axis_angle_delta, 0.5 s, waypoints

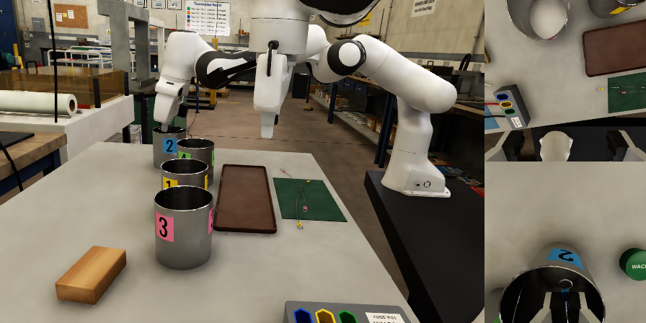R 851 -93 120, 20 4 -98, 14 -99 -1, 6. L 500 309 248, 0 0 -100, 0 -100 0, 80. Camera 454 852 364, 15 -93 -32, -98 -18 6

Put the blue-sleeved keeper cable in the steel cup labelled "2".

right position: -0.3 1.1 -2.9; rotation: -0.20 -0.04 0.98 11.2; gripper: 2.1
left position: 0.0 0.0 0.0
